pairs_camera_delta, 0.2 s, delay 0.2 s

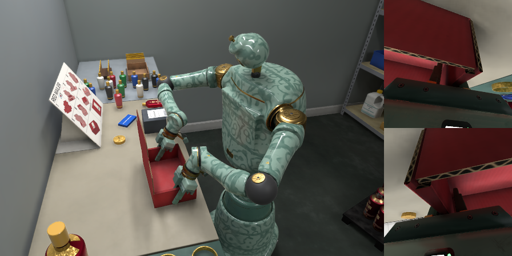R -166 134 1322, -48 81 34, 32 53 -79, 26. L -70 277 1108, -47 81 35, 34 53 -78, 26. Base. Camera 875, 1 -83 -56

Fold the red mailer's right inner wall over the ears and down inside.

R: position x=+12 y=-48 z=-24 rotation rx=+5.5 ry=+10.3 rz=-13.0 | L: position x=+2 y=-45 z=-30 rotation rx=+5.2 ry=+11.1 rz=-12.6 | base forward=+0 left=+0 turn_left=+0.0
